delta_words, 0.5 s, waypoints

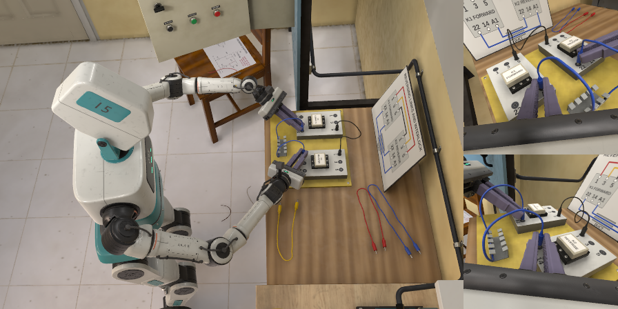R 97 1639 1012, 48 32 82, 86 1 -51, 11. L 95 1642 1141, 72 53 -44, -52 0 -86, 11. Base. Camera 1708, -9 84 53, 99 11 0

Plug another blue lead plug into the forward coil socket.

R down 4 tipaway 0 close 10 L left 3 down 21 away 2 close 10
